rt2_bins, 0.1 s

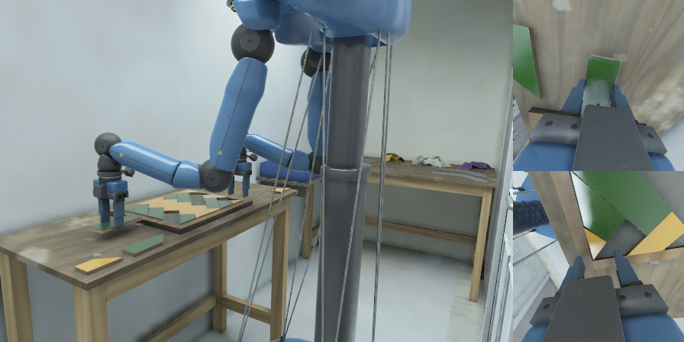R 338 -105 41, 0 0 -100, 100 1 0, 57. L 454 389 38, 1 0 -100, 100 3 1, 49. Base. Camera -450 1064 388, 51 -84 -18, -85 -52 2

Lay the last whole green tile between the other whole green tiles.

0 127 112 129 128 128 128 83 128 110 130 128 128 137 148 128 128 128
